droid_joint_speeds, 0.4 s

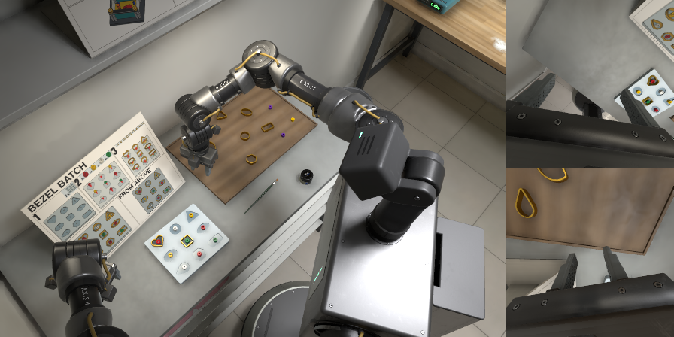R joints 80 37 -104 87 -70 -7 58, 534 -300 69, 0 0 -100, -99 14 0, 44. L joints 100 17 -117 78 -68 14 151, 602 193 191, 0 0 -100, 0 -100 0, 110. Torso joints 864. Base. Camera 223 358 1267, 11 -51 -86, -96 -27 4

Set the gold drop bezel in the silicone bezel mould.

[-0.02, -0.11, -0.10, -1.08, 0.13, 0.40, -0.29, 0.60, -0.01, 0.00, 0.00, -0.01, 0.01, -0.01, 0.00, 0.00, 0.008, 0.000, 0.000, 0.000]
